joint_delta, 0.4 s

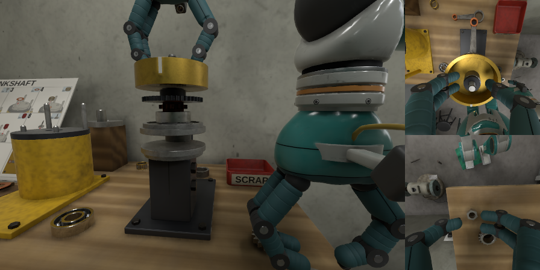R joints 98 64 -71 140 -95 87 -162, 331 -132 24, 0 1 -100, 17 98 1, 28, tips 0 -25 130, 12 21 131, -12 19 130. L joints 147 48 -92 94 -58 86 -28, 458 12 237, 1 0 -100, -21 -98 0, 46, tips 0 32 145, 12 -31 146, -12 -31 146. Torso joints 386. Base. Head -5 8. Camera 188 -8 170, 99 -9 -14, -9 -100 0

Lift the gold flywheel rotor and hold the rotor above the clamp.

R526509526502548514499516t500493501i500509500m500510500 L496500499504497495502501t500500500i500500500m500500500 B500500500
